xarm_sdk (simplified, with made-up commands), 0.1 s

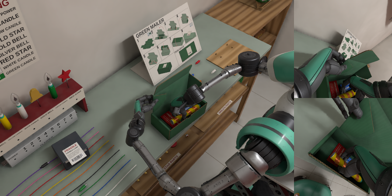R 450 127 56, -22 -5 -97, 98 -4 -22, 22, tips 15 30 124, 23 67 125, 6 66 125, -10 42 57, -22 42 51. L 543 202 168, -16 -97 -15, -98 17 -4, 0, tips 15 -43 124, 21 -57 125, 5 -57 122, -12 -56 119, -27 -57 109. Base. Camera 9 809 1142, 45 -46 -76, -72 -69 0
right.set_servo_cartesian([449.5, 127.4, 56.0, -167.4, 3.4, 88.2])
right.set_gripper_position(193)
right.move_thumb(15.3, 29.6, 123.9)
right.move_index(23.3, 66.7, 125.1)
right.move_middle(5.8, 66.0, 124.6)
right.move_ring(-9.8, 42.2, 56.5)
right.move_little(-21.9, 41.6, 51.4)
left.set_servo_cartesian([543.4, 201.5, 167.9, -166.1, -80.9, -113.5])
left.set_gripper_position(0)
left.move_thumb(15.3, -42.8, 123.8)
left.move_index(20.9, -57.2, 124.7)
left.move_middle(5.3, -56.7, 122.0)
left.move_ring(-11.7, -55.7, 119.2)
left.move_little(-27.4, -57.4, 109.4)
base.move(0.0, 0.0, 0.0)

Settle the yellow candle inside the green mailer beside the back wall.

right.set_servo_cartesian([449.8, 126.8, 57.9, -167.3, 3.7, 88.1])
right.set_gripper_position(65)
right.move_thumb(16.0, 39.5, 121.2)
right.move_index(22.7, 61.3, 123.9)
right.move_middle(5.5, 60.6, 122.7)
right.move_ring(-9.9, 42.4, 56.4)
right.move_little(-21.2, 40.8, 52.0)
left.set_servo_cartesian([543.7, 201.8, 166.5, -167.3, -80.9, -112.3])
left.move_thumb(16.7, -71.5, 108.9)
left.move_index(20.2, -41.7, 118.2)
left.move_middle(5.3, -49.7, 118.0)
left.move_ring(-11.3, -52.3, 118.1)
left.move_little(-27.7, -58.0, 109.4)
